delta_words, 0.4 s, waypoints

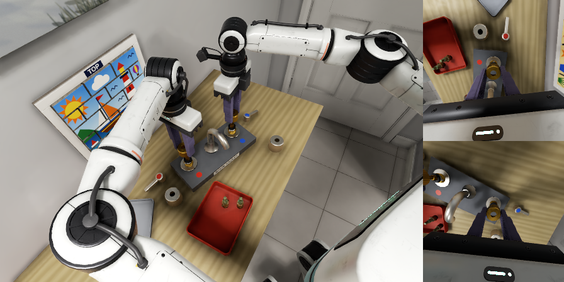R 33 539 497, 0 100 0, 51 0 86, 36. L -112 539 372, 0 100 0, -82 0 57, 37. Base. Camera 660, -5 81 59, 100 6 0

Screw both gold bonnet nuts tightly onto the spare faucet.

R down 29 cw 1 close 36 L right 1 down 28 away 1 ccw 3 close 37 B500500500
